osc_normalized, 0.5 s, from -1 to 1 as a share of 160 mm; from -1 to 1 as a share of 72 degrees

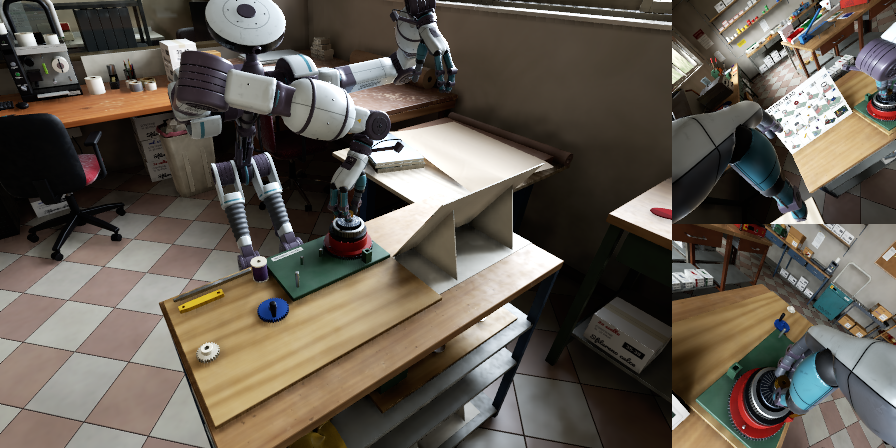R 661 70 151, 1 1 -100, 29 -96 -1, 18, tips 22 36 153, 34 75 155, 9 74 154. L 477 483 423, 0 0 -100, -100 0 0, 119, tips 21 14 152, 30 -130 154, 6 -130 154. Base. Camera 1467 -424 746, -72 41 -56, 49 87 0

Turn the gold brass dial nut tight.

[0.006, -0.009, 0.002, -0.006, 0.000, 0.088, 0.66, 0.000, -0.050, 0.009, 0.009, 0.042, 0.011, 0.001, 0.039, 0.014, 0.000, 0.000, 0.000, 0.000, 0.000, 0.000, -1.00, 0.000, 0.000, 0.000, 0.000, 0.000, 0.000, 0.000, 0.000, 0.000, 0.000, 0.000, 0.000]
